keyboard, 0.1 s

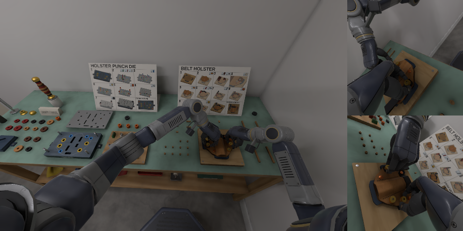R 293 593 338, 0 100 0, -58 1 81, 8, tips 14 30 124, 16 62 124, 7 44 64, -10 41 57, -22 41 52. L 175 590 335, 0 100 0, -92 0 39, 8, tips 15 -32 124, 16 -64 125, 7 -45 63, -10 -42 56, -22 -42 51. Base. Head 3 48. Camera 639, 0 74 67, 100 0 0

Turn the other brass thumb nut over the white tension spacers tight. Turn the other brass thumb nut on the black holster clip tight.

R> d1 q11 x1 L> q11 thumb 0 1 0
